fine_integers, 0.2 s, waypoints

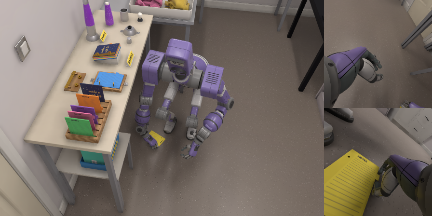R 249 -172 -2, 1 2 -100, 31 95 2, 18, tips 17 24 107, 17 70 108, 6 43 74, -10 40 66. L 401 107 296, -7 -68 -73, -87 -31 38, 18, tips 15 -30 124, 23 -63 126, 6 -63 125, -10 -40 66. Base. Camera 1440 267 2012, -61 -19 -77, -31 95 2
24863,-17181,-221,4970,30906,289,1802,1654,2375,10674,1677,7010,10820,620,4344,7395,-969,4017,6600,40083,10660,29597,20747,-12526,4097,1814,1470,-2998,12432,2327,-6316,12570,618,-6308,12545,-988,-4013,6626,0,0,0

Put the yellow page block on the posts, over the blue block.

24912,-17135,-512,5063,30994,286,268,1759,2779,10654,1791,6598,10785,565,4349,7423,-968,3990,6655,40056,10676,29611,20723,-12589,4034,1818,1485,-2992,12430,2325,-6322,12569,615,-6294,12543,-987,-4013,6636,9,-67,2
